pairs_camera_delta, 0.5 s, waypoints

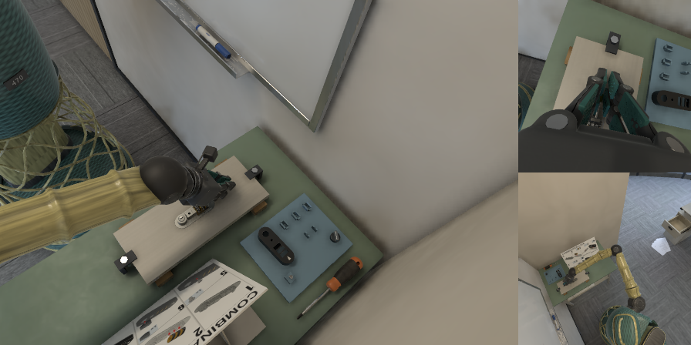R -87 35 822, 36 9 93, 64 70 -32, 7. Base. Camera 1595, 10 -48 -87

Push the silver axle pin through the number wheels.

position x=-11 y=+8 z=-5 rotation rx=+0.0 ry=+0.0 rz=+0.0 grip=-6
